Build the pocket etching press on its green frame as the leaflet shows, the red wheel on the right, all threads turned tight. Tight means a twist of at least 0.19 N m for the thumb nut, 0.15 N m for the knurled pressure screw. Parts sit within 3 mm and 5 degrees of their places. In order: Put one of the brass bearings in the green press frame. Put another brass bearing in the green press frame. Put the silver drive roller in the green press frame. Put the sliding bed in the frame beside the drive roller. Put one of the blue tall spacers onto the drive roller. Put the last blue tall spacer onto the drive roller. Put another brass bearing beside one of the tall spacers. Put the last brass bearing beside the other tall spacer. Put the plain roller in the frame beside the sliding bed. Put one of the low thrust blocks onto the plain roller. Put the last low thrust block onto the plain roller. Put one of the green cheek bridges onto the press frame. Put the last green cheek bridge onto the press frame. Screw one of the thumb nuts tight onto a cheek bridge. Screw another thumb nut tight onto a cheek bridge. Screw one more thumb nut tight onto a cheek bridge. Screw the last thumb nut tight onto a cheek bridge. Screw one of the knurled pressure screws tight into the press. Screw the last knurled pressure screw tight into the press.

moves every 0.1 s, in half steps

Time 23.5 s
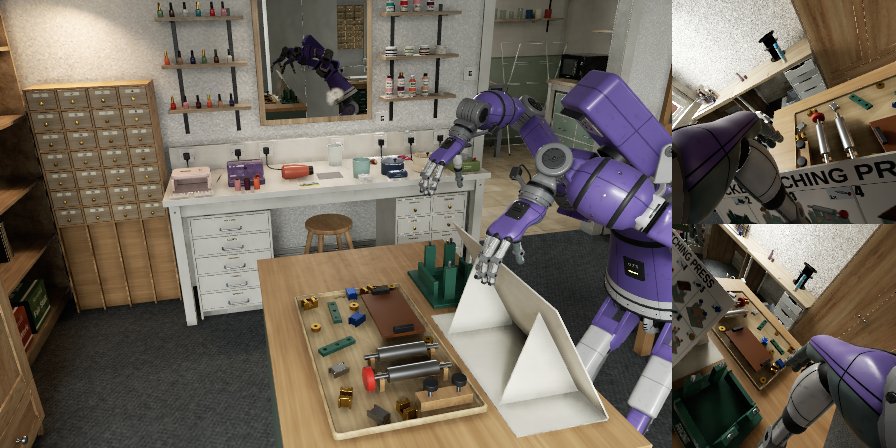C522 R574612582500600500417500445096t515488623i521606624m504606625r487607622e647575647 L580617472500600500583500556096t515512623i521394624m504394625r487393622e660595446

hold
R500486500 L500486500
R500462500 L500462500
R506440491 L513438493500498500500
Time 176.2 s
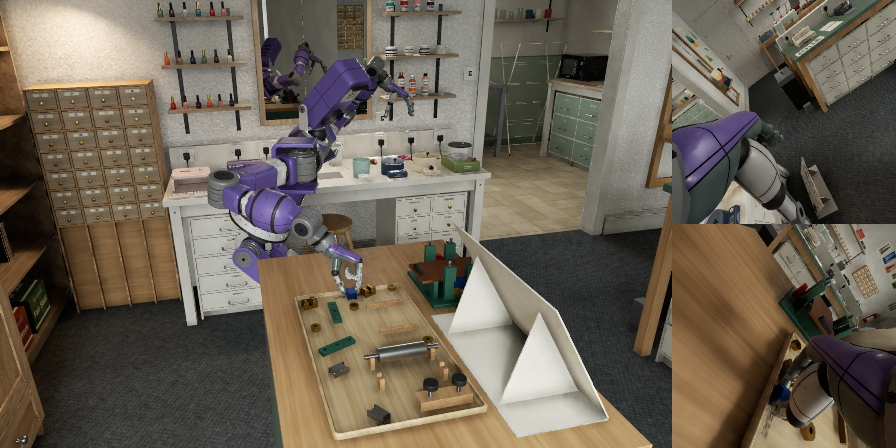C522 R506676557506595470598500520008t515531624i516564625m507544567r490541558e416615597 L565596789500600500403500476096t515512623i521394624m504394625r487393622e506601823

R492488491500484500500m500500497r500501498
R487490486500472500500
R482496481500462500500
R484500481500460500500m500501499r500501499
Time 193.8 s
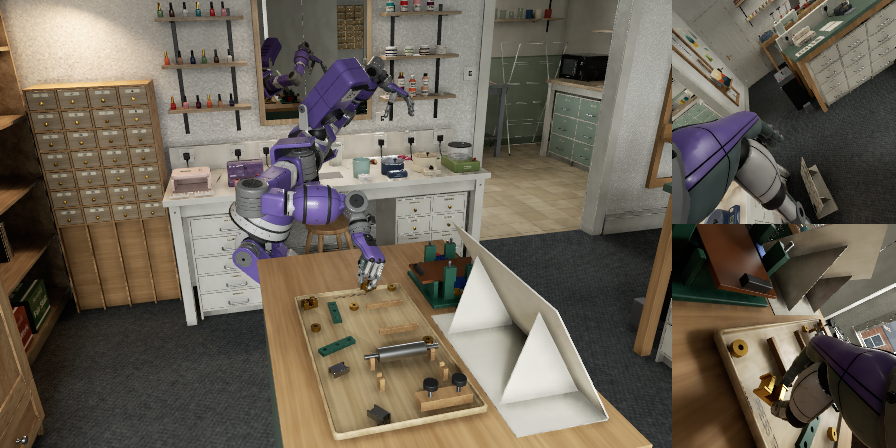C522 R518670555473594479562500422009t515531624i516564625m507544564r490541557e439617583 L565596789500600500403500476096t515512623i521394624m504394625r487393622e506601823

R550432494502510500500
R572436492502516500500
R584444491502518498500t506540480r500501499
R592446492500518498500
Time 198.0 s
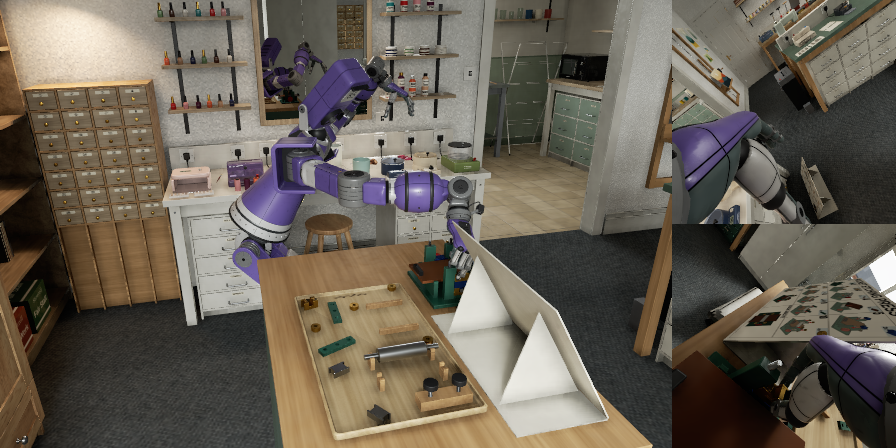C522 R578660548472596493521499402009t516530624i515564625m507545563r490543556e511614589 L565596789500600500403500476096t515512623i521394624m504394625r487393622e506601823

hold
Rt503531487i506467485
Rt501511497i502488497
R500498500t500499500i500501500
Rt500499500i500501500
R500498500t500499500i500502500
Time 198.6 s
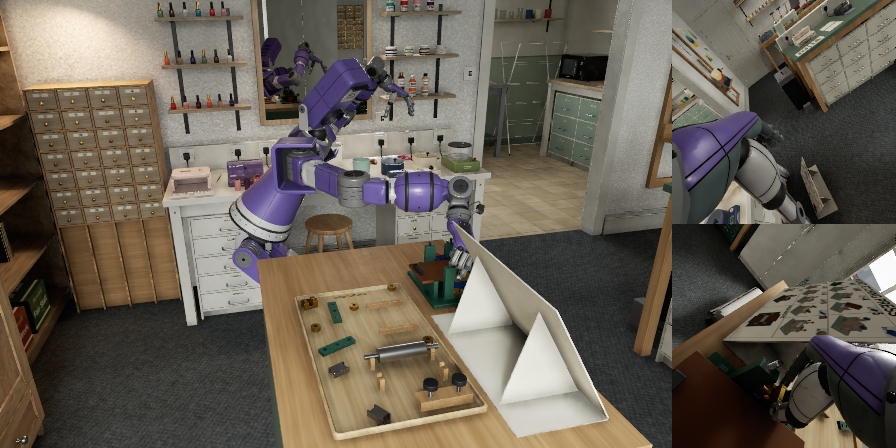C522 R578660548472596493521499402013t516528624i515566626m507545563r490543556e511614589 L565596789500600500403500476096t515512623i521394624m504394625r487393622e506601823

Rt500499500i500502500
Rt500495499i500504499m500499502r500499502
Rt500496500m500499505r500499505
R500496500i500502500m500498507r500499505
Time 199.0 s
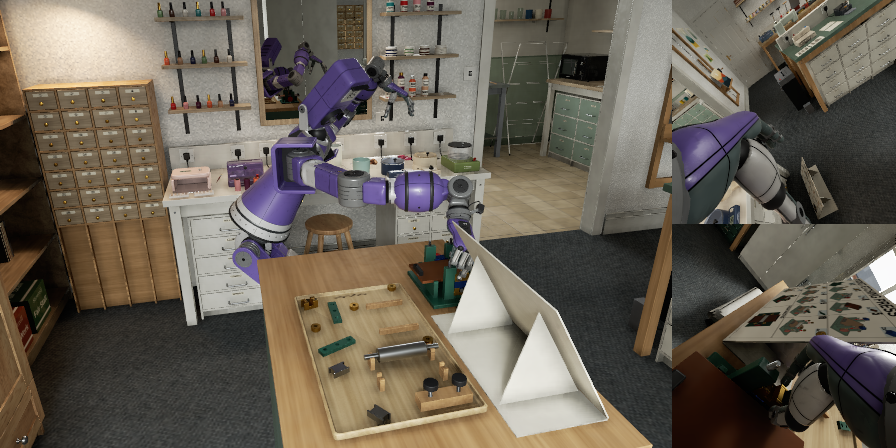C522 R578660548472596493521499402018t516524624i515570625m507544567r490542559e511614589 L565596789500600500403500476096t515512623i521394624m504394625r487393622e506601823

R500476500t499499500m499499507r500499506e504482501
R498452500t499500500m499500505r500499505
R488428500r500499504
R469422498500498500500m500500502
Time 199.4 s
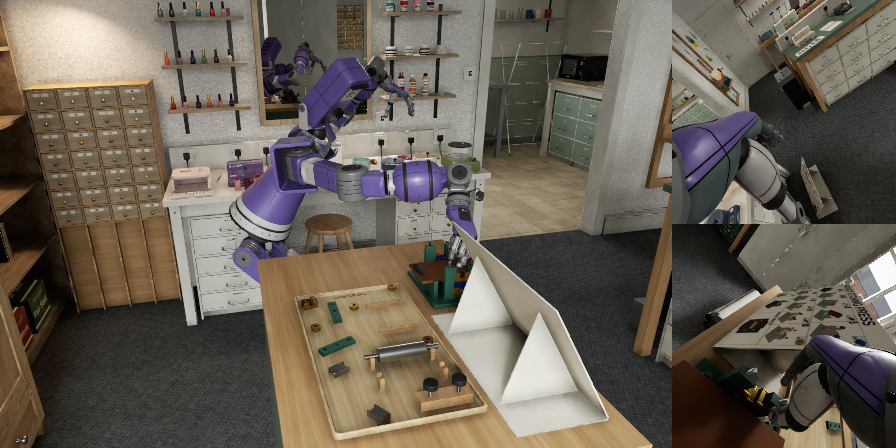C522 R576648548472596493521499402019t515523624i516570625m506543573r490540565e510609589 L565596789500600500403500476096t515512623i521394624m504394625r487393622e505600824

R436448495500496502500r500500501
R404488491500494502500r500500501
R392514489500492502500
R390524492501492504500
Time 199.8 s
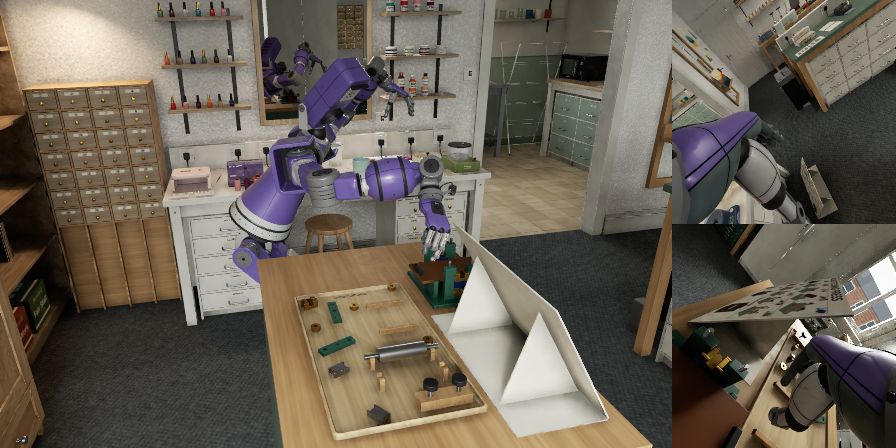C522 R556646546472596491526499404019t515523624i516570625m506543574r490540566e491609580 L565596789500600500403500476096t515512623i521394624m504394625r487393622e505600824

R391526494501492504500
R388528492500492502500
R388528492500492502500e383516495
R392526491501492504500e389520506
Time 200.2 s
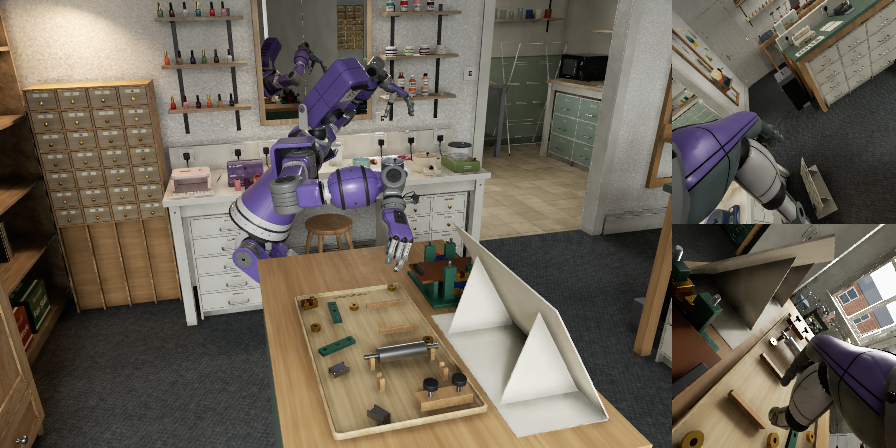C522 R535651545471595489532498405019t515523624i516570625m506543574r490540566e465613577 L565596789500600500403500476096t515512623i521394624m504394625r487393622e505600823

R392526491501492504500e391522514 Le506504499
R394524493500492502500e391520524
R391528494502492502500e391518534
R390530492501492504500e394516540
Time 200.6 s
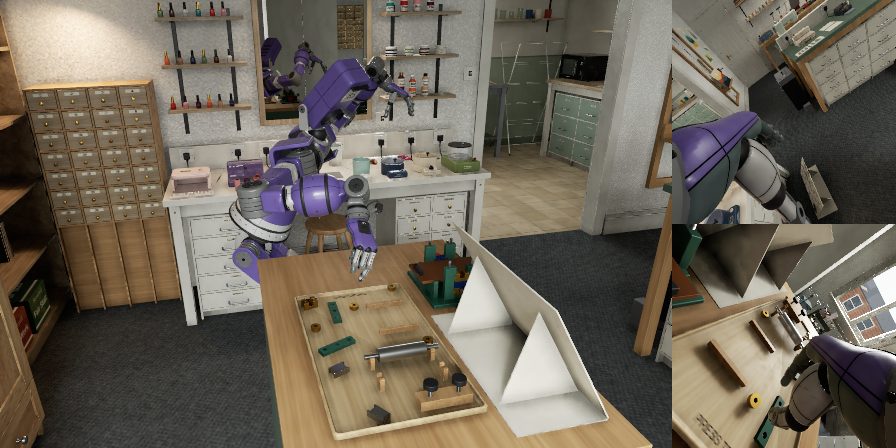C522 R508657543470595487538499408019t515523624i516570625m506543574r490540566e441617582 L565596789500600500403500476096t515512623i521394624m504394625r487393622e506601823

R390526492500492502500e396514552
R392526491500492502500e402512559
R398526492500492502500e411512563
R403524493500494502500e425512562
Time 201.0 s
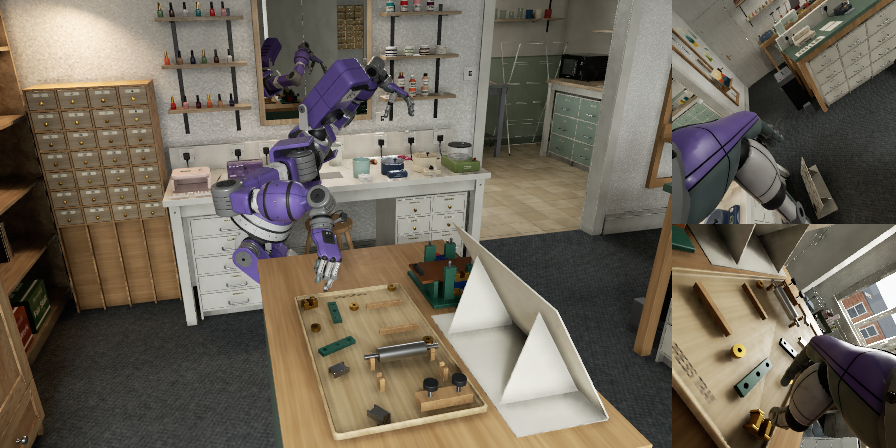C522 R485663541470594485544499410019t515523624i516570625m506543574r490540566e420620594 L565596789500600500403500476096t515512623i521394624m504394625r487393622e506601823

R425518495500496502500
R450512496500496500500
R475506499
R492502500
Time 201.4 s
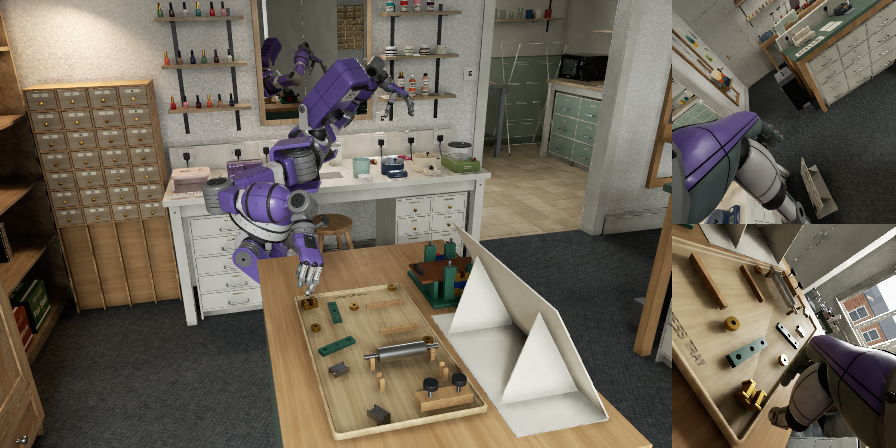C522 R476665540470594484546500411019t515523624i516570625m506543574r490540566e411621603 L565596789500600500403500476096t515512623i521394624m504394625r487393622e506601823

hold
hold
R500516500
R502532502500502502500
R502538502
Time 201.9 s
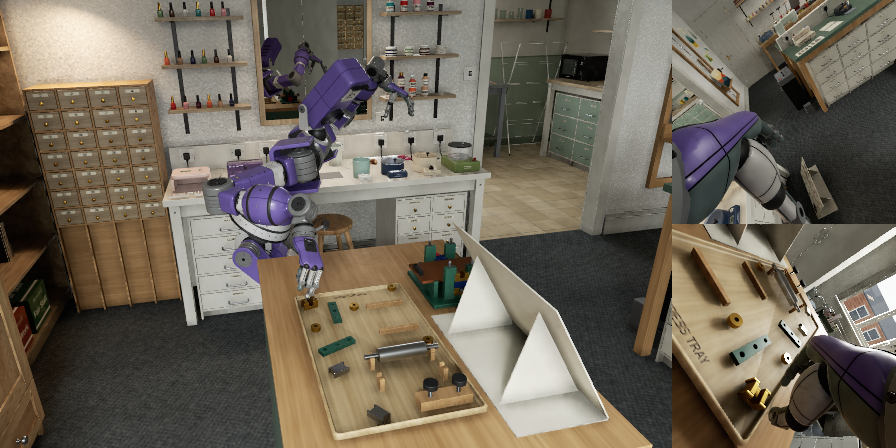C522 R476669541469594484546500411019t515523624i516570625m506543574r490540566e412621602 L565596789500600500403500476096t515512623i521394624m504394625r487393622e506601823

R500534500
R500530500
R500526502e502516502
R500518502e500512502
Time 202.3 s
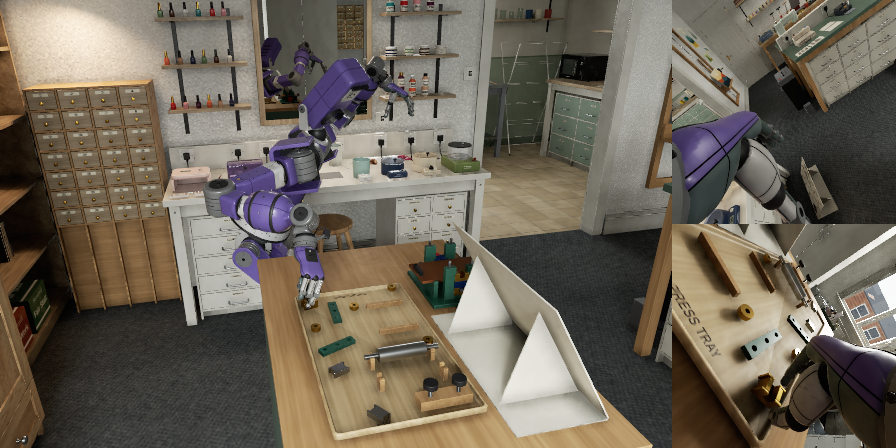C522 R476675541469594485545500411019t515523624i516570625m506543574r490540566e412623602 L565596789500600500403500476096t515512623i521394624m504394625r487393622e506601823

hold
hold
hold
Rt500504500i499495500
hold
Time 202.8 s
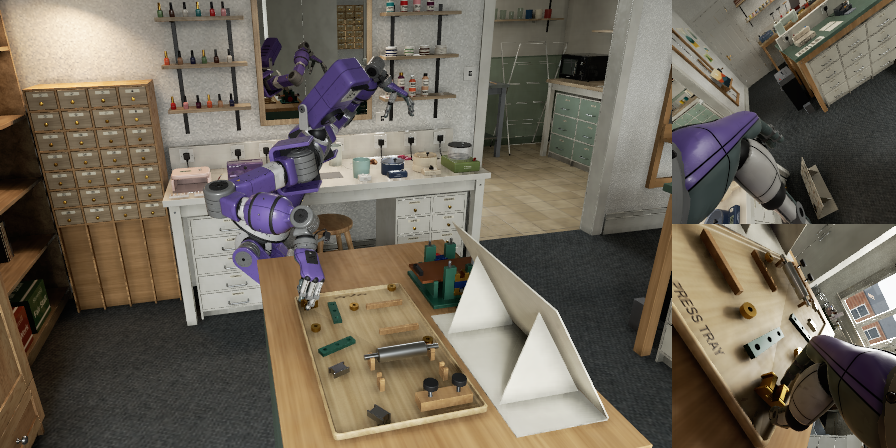C522 R476676541469594485545500411015t515525624i515568626m506543574r490540566e412624603 L565596789500600500403500476096t515512623i521394624m504394625r487393622e506601823

Rt500504500i500495500
Rt500504500i501494500
Ri500499500
Rt501506499i501492498
Rt502522493i504476491m500500498r500500498
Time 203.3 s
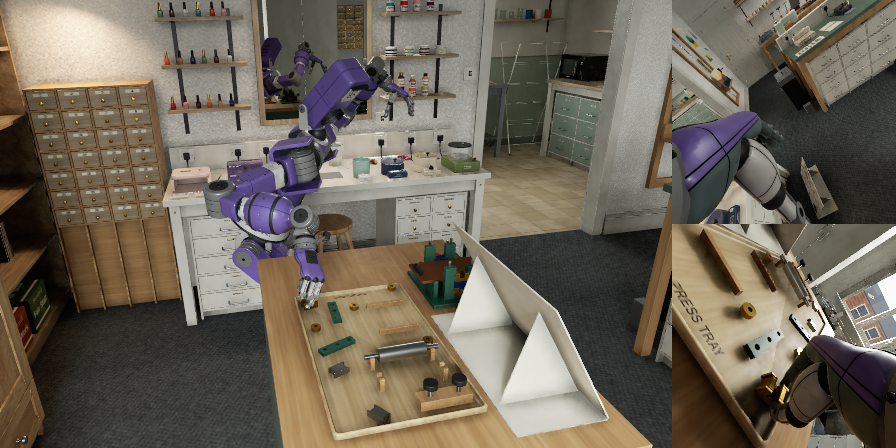C522 R476676541469594484545500411011t515528624i515565626m506543574r490540566e412624603 L565596789500600500403500476096t515512623i521394624m504394625r487393622e506601823

Rt504536483i507463481m500500497r500500497
Rt505541479i508460477m500500497r500500497
Rt505541479i508459477m500500497r500500497
Rm500500497r500500497
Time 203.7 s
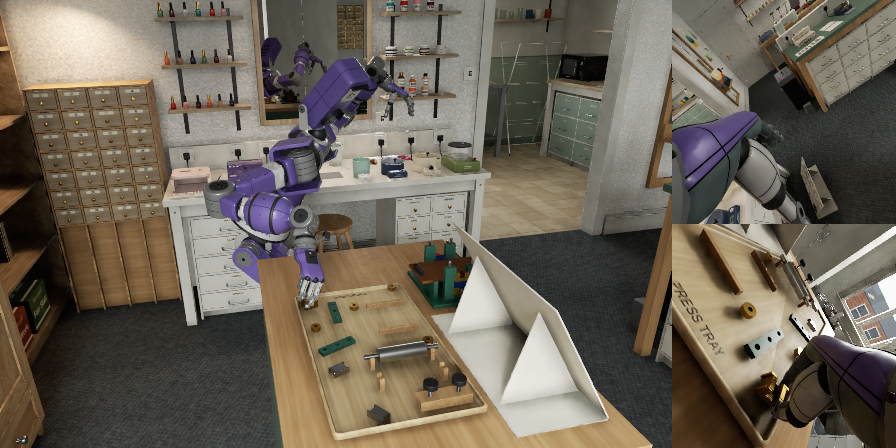C522 R476676541469594485545500411008t515531624i515564625m506543570r490540563e412624603 L565596789500600500403500476096t515512623i521394624m504394625r487393622e506601823

Rm500500497r500500497
Ri509458476m500500497r500500497
R500488500
R500466500m500500497r500501497
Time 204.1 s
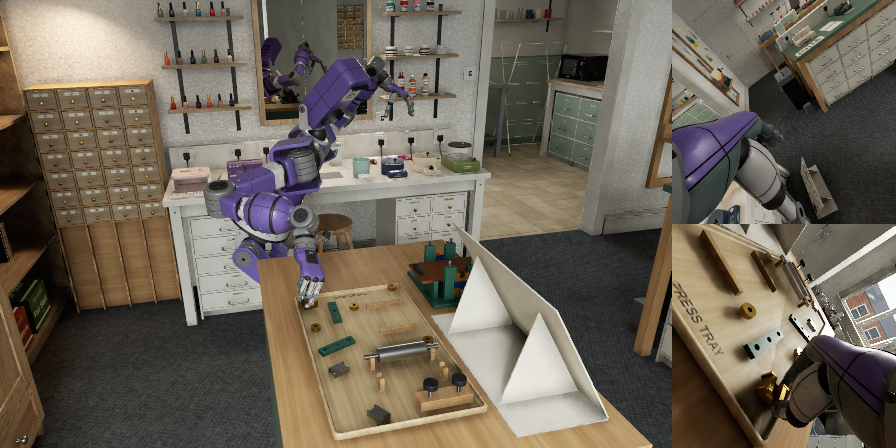C522 R476675541469594484545500411008t515531624i515564625m506543567r490540559e412623603 L565596789500600500403500476096t515512623i521394624m504394625r487393622e506601823

R516450507500502500500
R544442518500504500500
R571448528502506500500t505539480m500501498r500501499e546494454
R587460537502506500500e563494447
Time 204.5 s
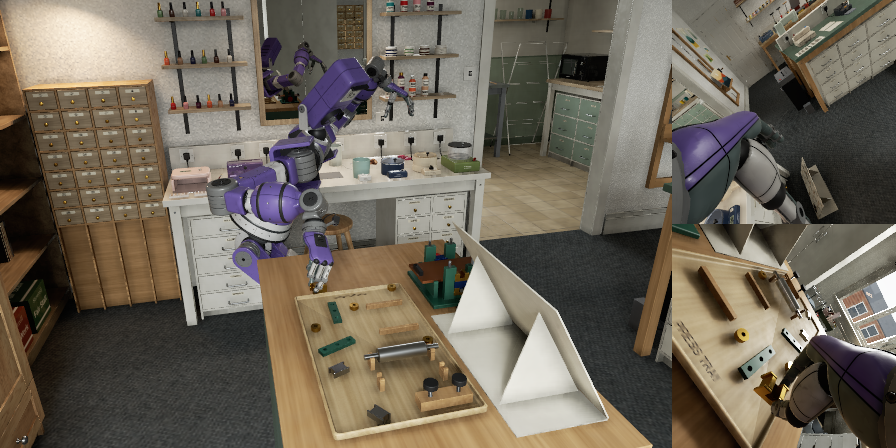C522 R485664544469594486543500410008t515531624i515564625m506544564r490542556e417621597 L565596789500600500403500476096t515512623i521394624m504394625r487393622e506601823

R591466539500506498500e574492442
R594468542500508498500e584490442
R592468541502508500500e591488447
R591468539502508500500e596486452
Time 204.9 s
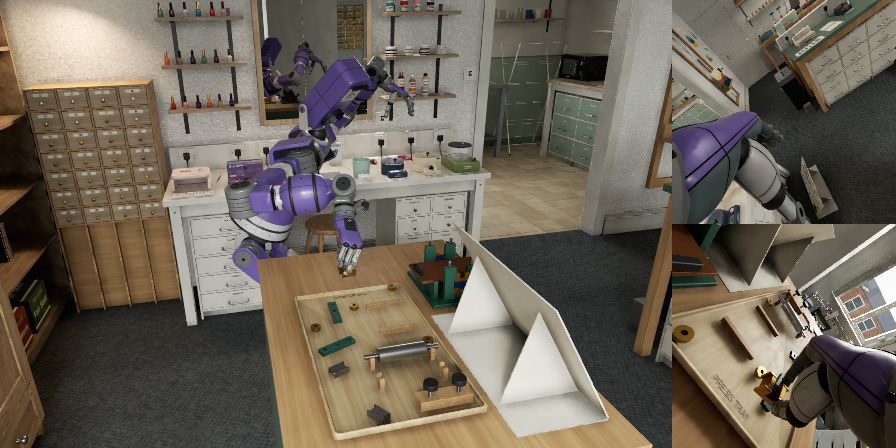C522 R502658552470594487539500408008t515531624i515564625m506544563r490542556e434619585 L565596789500600500403500476096t515512623i521394624m504394625r487393622e506601823

R594468540502508498500
R594470540500506498500
R596470542500506500500
R592470541502508500500
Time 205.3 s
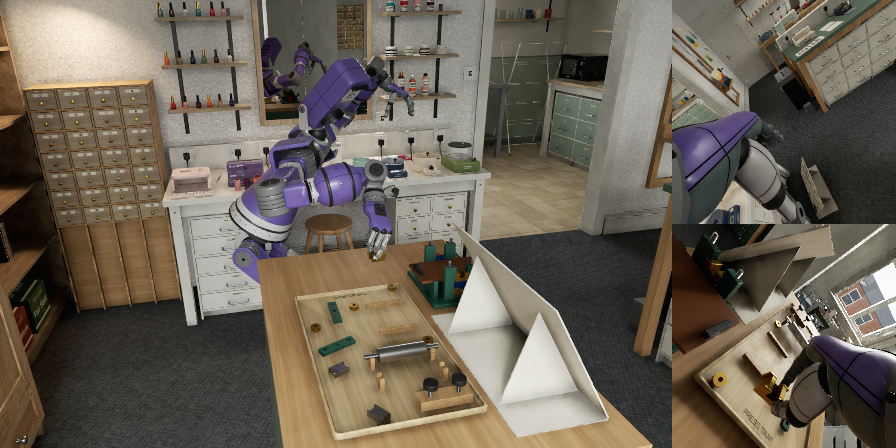C522 R525650562470595489533500406008t515531624i515564625m506544563r490542556e458614578 L565596789500600500403500476096t515512623i521394624m504394625r487393622e506601823

R592470541502508498500
R594472542502506498500e607474503 Le500500498
R594472542500506498500e605462514
R591472539500506498500e598454521
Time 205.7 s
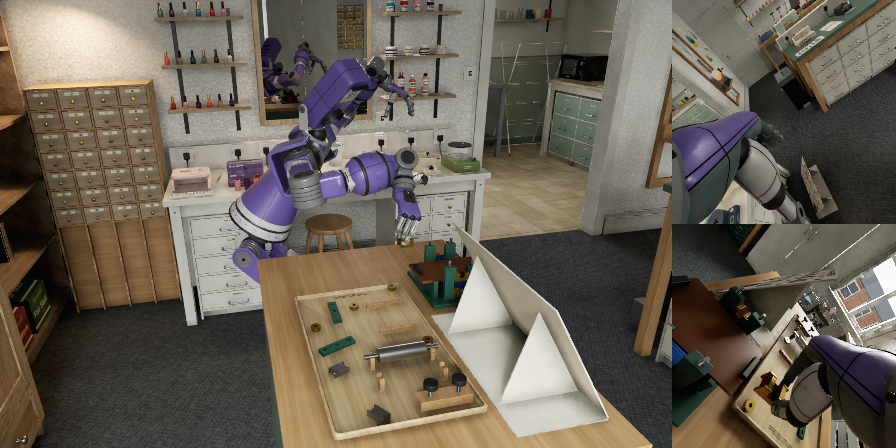C522 R546644571470595492528501404008t515531624i515564625m506544563r490542556e481608578 L565596789500600500403500476096t515512623i521394624m504394625r487393622e506601823

R594478540500506498500e600458529
R596484542499508496500e597468535
R583502538500506498500e583478536
R565524530500504498500
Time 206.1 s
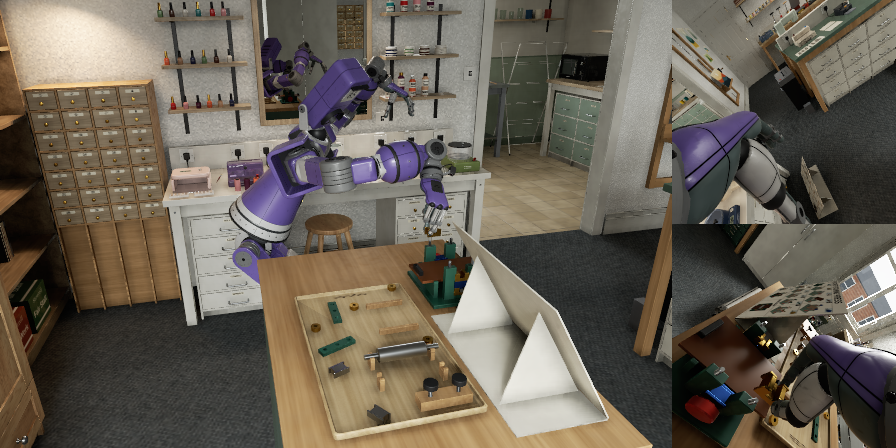C522 R565642580471595494522500403008t515531624i515564625m506544563r490542556e502601585 L565596789500600500403500476096t515512623i521394624m504394625r487393622e506601823

R540538516500504498500
R516542507
R502530502
R498514500
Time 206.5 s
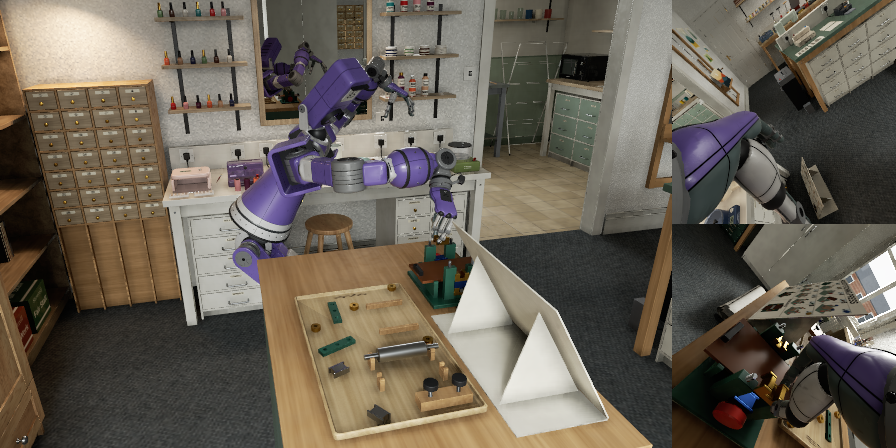C522 R571649582471595494521500402008t515531624i515564625m506544563r490542556e507603587 L565596789500600500403500476096t515512623i521394624m504394625r487393622e506601823

R500502500
hold
hold
R498498500
R496498501500498498500
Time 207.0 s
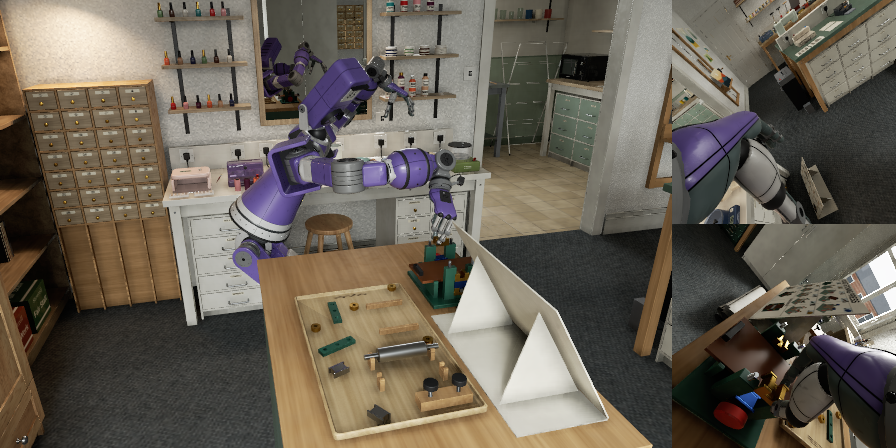C522 R570650582471596494521500402008t515531624i515564625m506544563r490542556e507603587 L565596789500600500403500476096t515512623i521394624m504394625r487393622e506601823

R496502501
R498506500
R500510500
R502510500
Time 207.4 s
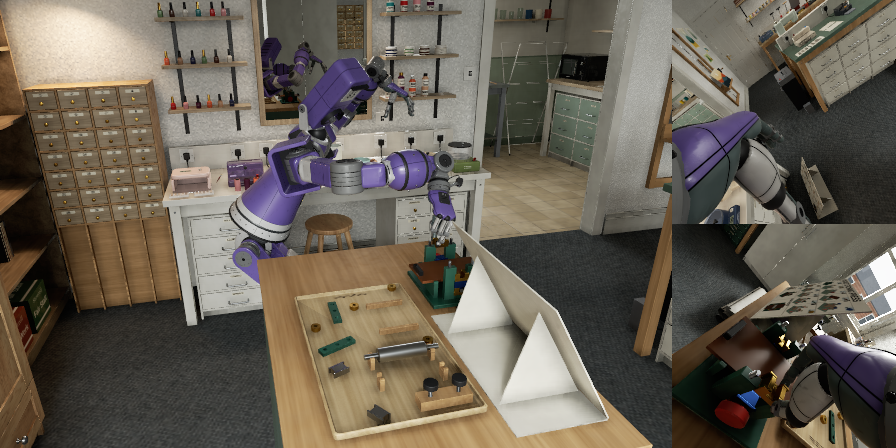C522 R570651582472596493522500402008t515531624i515564625m506544563r490542556e506604587 L565596789500600500403500476096t515512623i521394624m504394625r487393622e506601823

R500510500
R500510500
R500510498
R500510500
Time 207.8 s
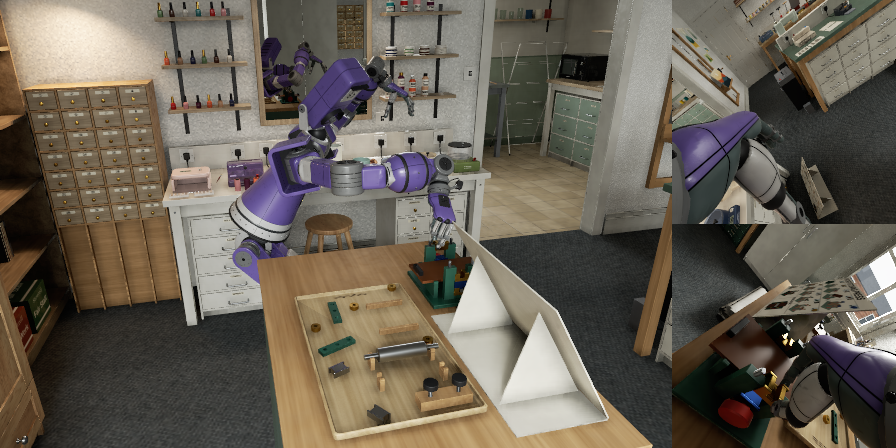C522 R570654582472596493522500402008t515531624i515564625m506544563r490542556e506605587 L565596789500600500403500476096t515512623i521394624m504394625r487393622e506601823

R500510500
R500510498
R500510498
R500512500
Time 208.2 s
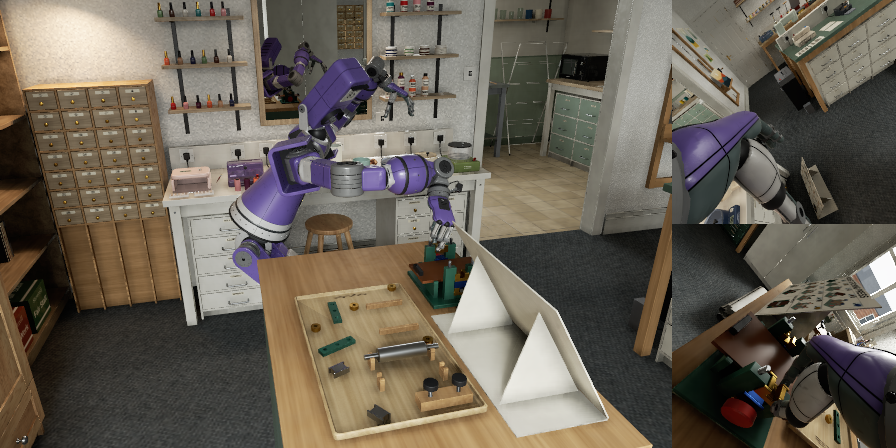C522 R570656582472596493522500402008t515531624i515564625m506544563r490542556e506606587 L565596789500600500403500476096t515512623i521394624m504394625r487393622e506601823

R500512500
R502510500
R500510498
R500510498
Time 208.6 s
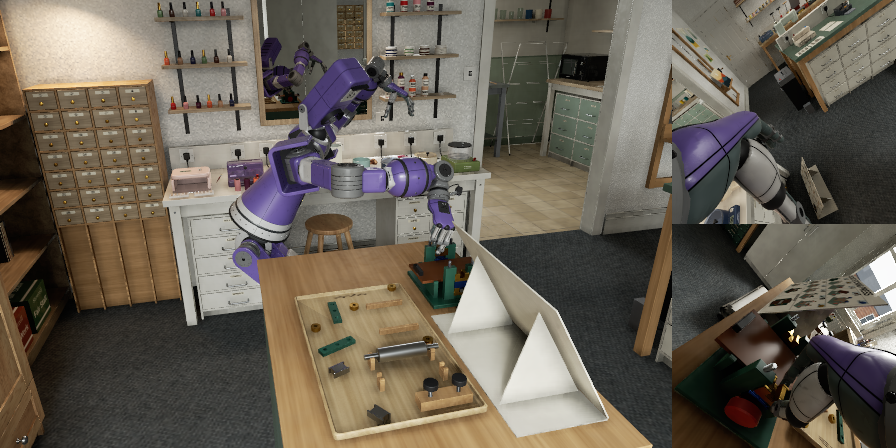C522 R570658582472596493522500402008t515531624i515564625m506544563r490542556e506607587 L565596789500600500403500476096t515512623i521394624m504394625r487393622e506601823

R500510498
R500510500
R500508500
R502504498
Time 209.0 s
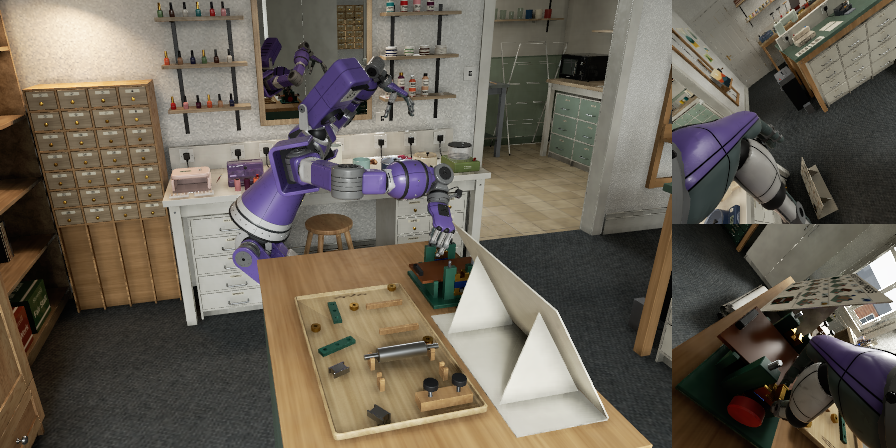C522 R570660582472596493522500402008t515531624i515564625m506544563r490542556e506607587 L565596789500600500403500476096t515512623i521394624m504394625r487393622e506601823

hold
hold
hold
Rt502522492i504477491
R500498500t500501500i500500501
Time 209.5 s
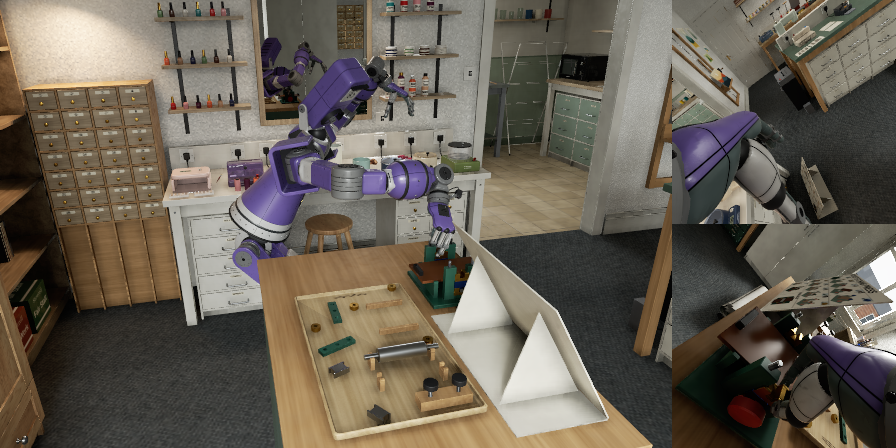C522 R570660582472596493522500402009t515530624i515564625m506544563r490542556e506608587 L565596789500600500403500476096t515512623i521394624m504394625r487393622e506601823

R500496500t500499500i500501500
Rt500499500i500501500
Rt500499499i500501499
Rt500499499i500502499
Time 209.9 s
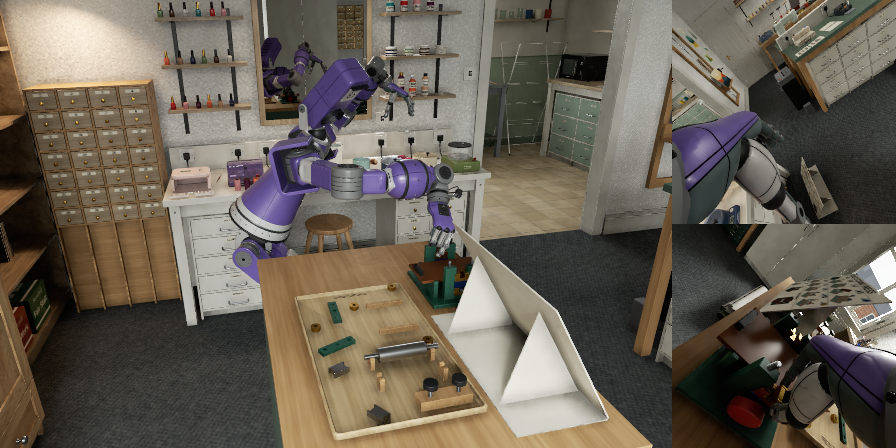C522 R570660582472596493522500402013t515527624i515567625m506544563r490542556e506607587 L565596789500600500403500476096t515512623i521394624m504394625r487393622e506601823

Rt500496500i500504500m500500503r500499504
Ri500503500m500499506r500499505
R500496500t500496501i500503500m500500506r500499505
R500480500i500501500m500500506r500499506
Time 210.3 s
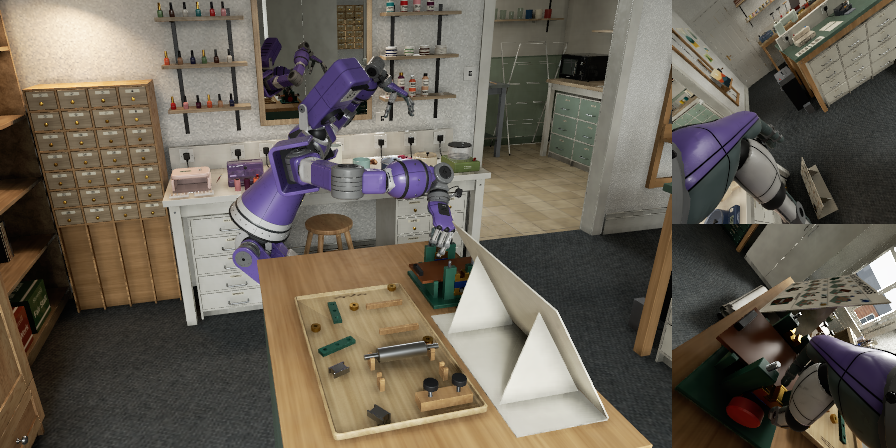C522 R570659582472596493522500402019t515523624i515571625m506544569r490541562e506607587 L565596789500600500403500476096t515512623i521394624m504394625r487393622e506601823

R500460500t500499500m500500505
R500444500m500499504e496472503
R500436500m500500502r500500501
R500442500m500500501r500500501
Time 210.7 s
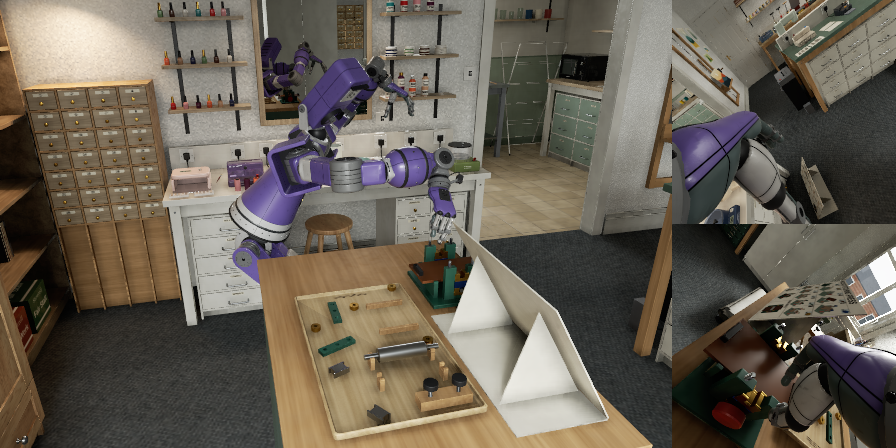C522 R570647582472596493522500402020t515523624i515571625m507543573r490540565e506603587 L565596789500600500403500476096t515512623i521394624m504394625r487393622e506601823

R500458500
R500480500
hold
hold
R500500500 B499500501
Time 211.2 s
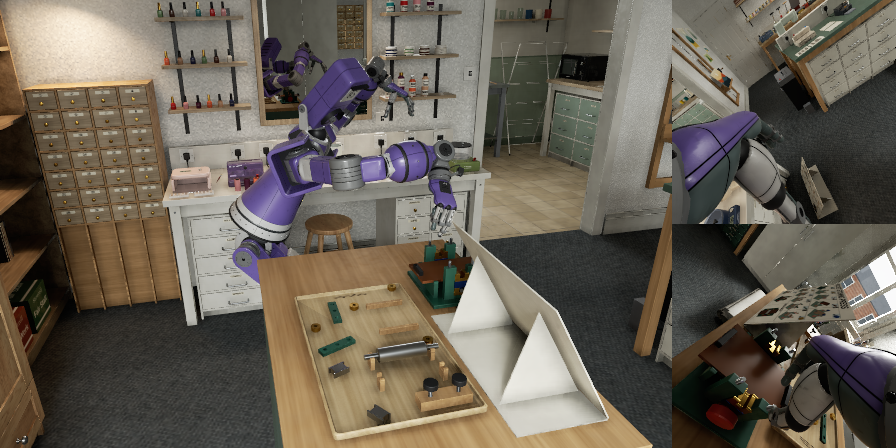C522 R570643582472596493522500402020t515523624i515571625m507543574r490540566e506601587 L565596789500600500403500476096t515512623i521394624m504394625r487393622e506601823

B494500505
B483500513
B471500523
B460499532
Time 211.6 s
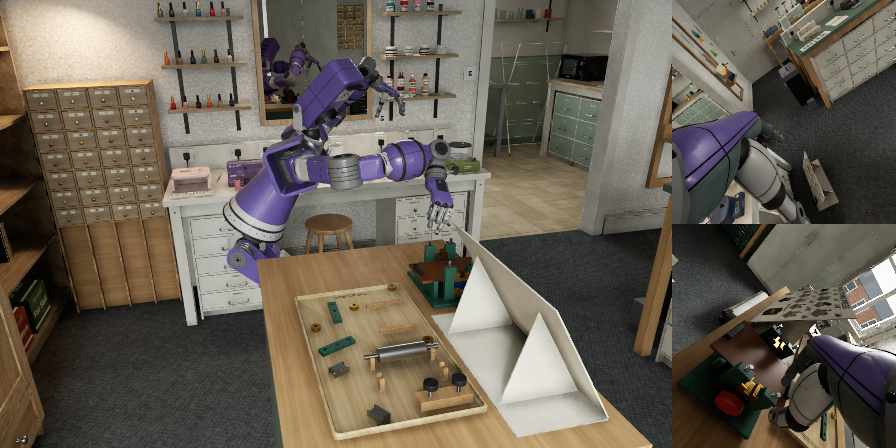C522 R568643589472596492526500404020t515523624i515571625m507543574r490540566e504601590 L553596795499600500404500471096t515512623i521394624m504394625r487393622e495601826

B450499540
B442498545
B439498548
B435497552
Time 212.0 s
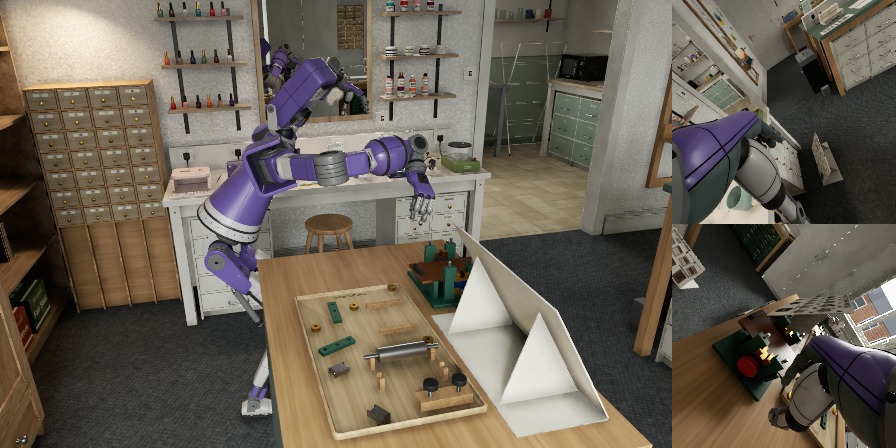C522 R557643607474596488539500408020t515523624i515571625m507543574r490540566e495601599 L513596809500600500409500458096t515512623i521394624m504394625r487393622e455601831

B435497552
B437498550
B442498547
B449498541
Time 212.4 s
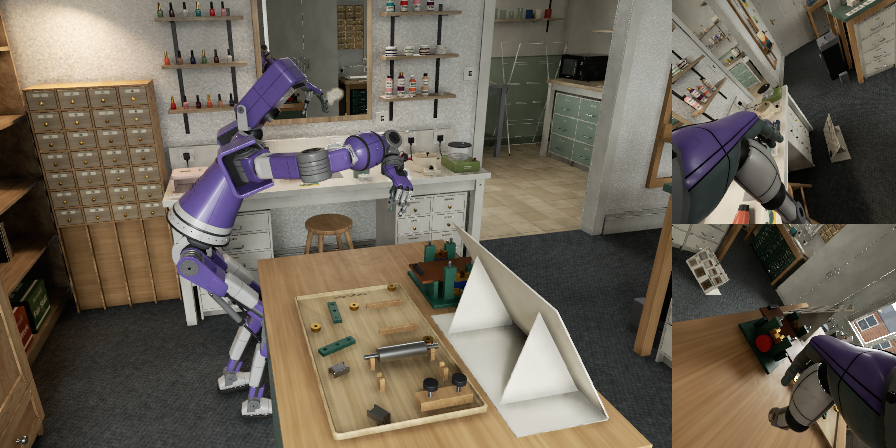C522 R545642622476596485551499414020t515523624i515571625m507543574r490540566e483601607 L474596817500600500416500446096t515512623i521394624m504394625r487393622e408601831

B457499535
B468500526
B478500518
B490500508
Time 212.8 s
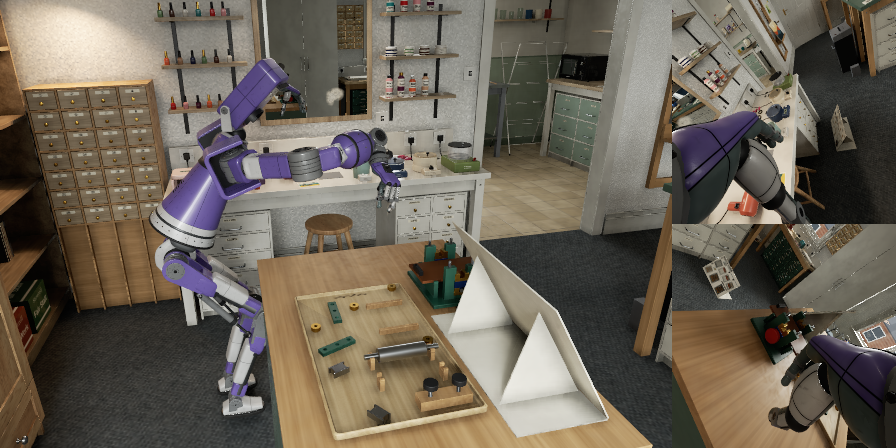C522 R537643631477596483558499419020t515523624i515571625m507543574r490540566e476601611 L449596819500600500421500439096t515512623i521394624m504394625r487393622e382601827

B494498505
B489494510
B478488520
B467483529
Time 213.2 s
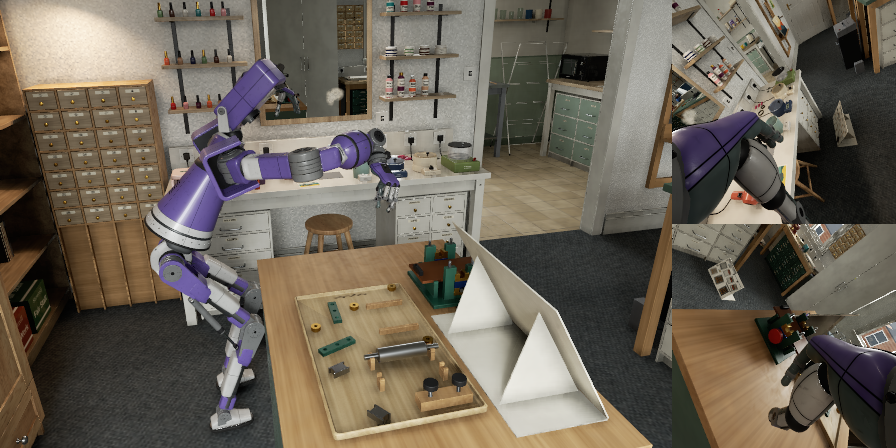C522 R535643633477596482562500422020t515523624i515571625m507543574r490540566e475601610 L440597817499600500423499436096t515512623i521394624m504394625r487393622e374601823

B458478538
B452474543
B447471547
B444469551
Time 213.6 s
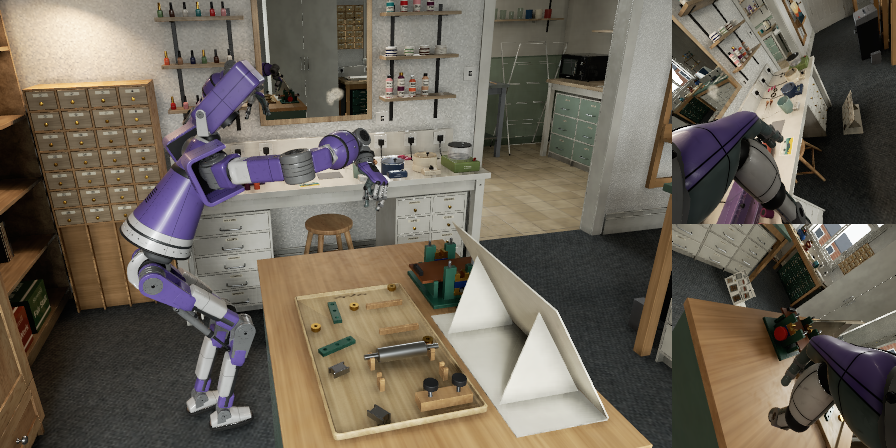C522 R526643636480596479572500431020t515523624i515571625m507543574r490540566e470601605 L406597806500600500433500426096t515512623i521394624m504394625r487393622e343601804

R497498496 B443469552
B443469552
B444469551
B449471547
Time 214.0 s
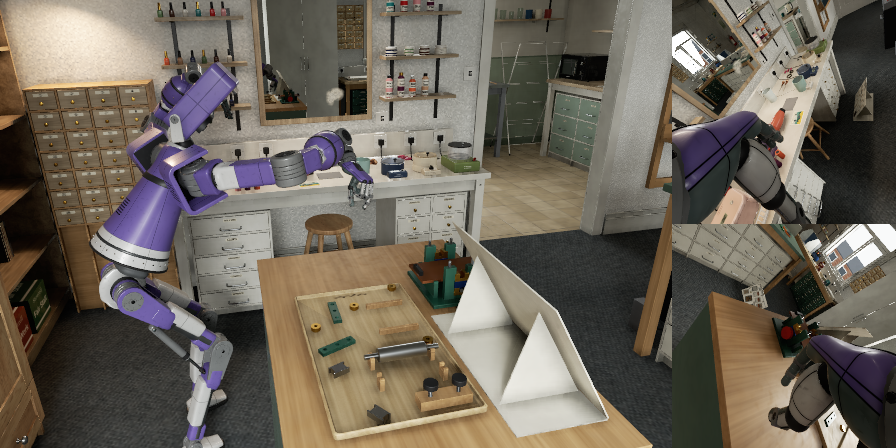C522 R514643638484596476582499443020t515523624i515571625m507543574r490540566e464601599 L370596787500600500445500417096t515512623i521394624m504394625r487393622e307601776

B455475541
B460479537
B469483529
B478488520
